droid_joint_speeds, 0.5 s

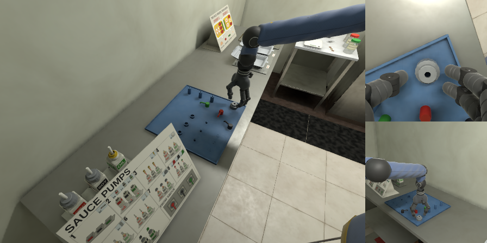R joints 113 76 -129 101 -74 2 -39, 618 -665 63, -1 -1 -100, -89 46 1, 56, tips 0 -40 177, 15 39 178, -15 38 178. Torso joints 721. Base. Camera 479 161 729, 35 -58 -74, -85 -52 1

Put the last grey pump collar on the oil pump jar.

[-0.11, -0.01, 0.01, -0.02, 0.10, -0.02, -0.01, 0.63, 0.000, 0.000, 0.000, 0.000, 0.000, 0.000, 0.000, 0.000, 0.000, -0.001, 0.000, 0.000, 0.000]
